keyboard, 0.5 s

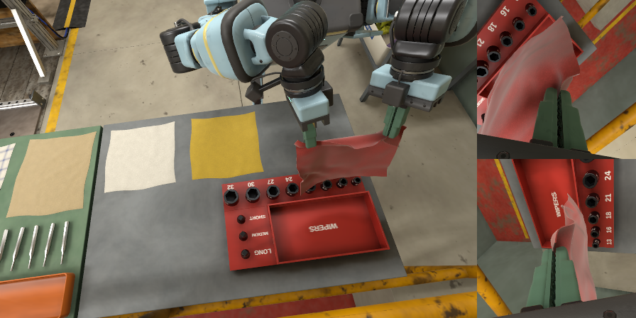R 121 436 237, 24 91 -34, -12 38 92, 2. L 294 446 260, 9 90 -42, 61 -38 -69, 2. Base. Camera 775, -5 91 41, 100 6 0

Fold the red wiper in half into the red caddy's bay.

R> x2 L> x2 B -86 10 0.0
